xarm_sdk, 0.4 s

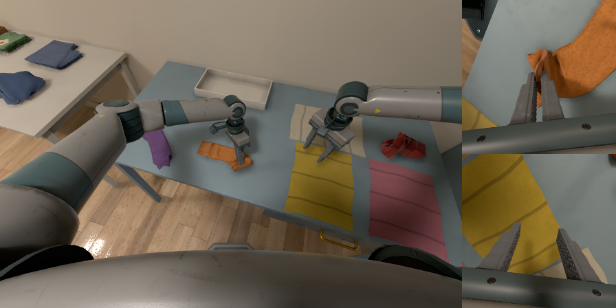R 503 -313 988, 1 0 -100, 84 55 1, 60. L 528 -42 878, -26 -13 -96, 86 41 -29, 8. Base. Head 0 58. Camera 125 -2 1584, 53 0 -85, 0 -100 0
right.set_servo_cartesian([502.5, -313.4, 988.0, 179.6, 0.1, 123.1])
right.set_gripper_position(399)
left.set_servo_cartesian([527.8, -41.6, 878.4, -163.0, 0.1, 115.6])
left.set_gripper_position(54)
base.move(0.0, 0.0, 0.0)
head.move(0.0, 58.0)

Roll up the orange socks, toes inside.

right.set_servo_cartesian([502.4, -313.7, 987.9, 179.6, 0.1, 123.0])
left.set_servo_cartesian([545.8, -32.0, 874.6, -150.8, 0.3, 119.0])
left.set_gripper_position(42)
base.move(-0.1, 0.0, 0.0)
head.move(0.1, 57.9)
